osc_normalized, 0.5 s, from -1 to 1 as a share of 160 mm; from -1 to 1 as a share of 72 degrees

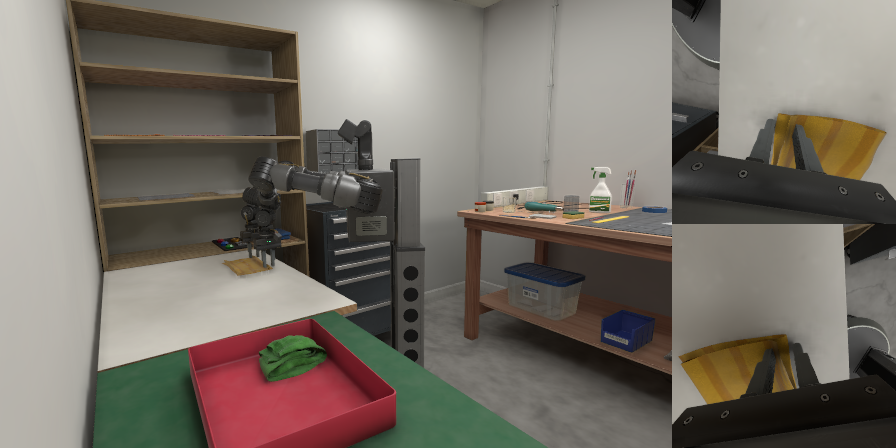R 585 -190 21, 0 0 -100, -86 -51 0, 26. L 481 -13 22, 0 0 -100, 86 51 0, 26. Base. Camera 163 1585 461, 1 -99 -17, -100 -1 -3

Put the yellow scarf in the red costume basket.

[-0.113, 0.074, 0.246, 0.001, -0.002, 0.000, -0.09, 0.010, -0.130, 0.246, 0.000, 0.000, 0.000, -0.10, 0.000, 0.000, 0.000]
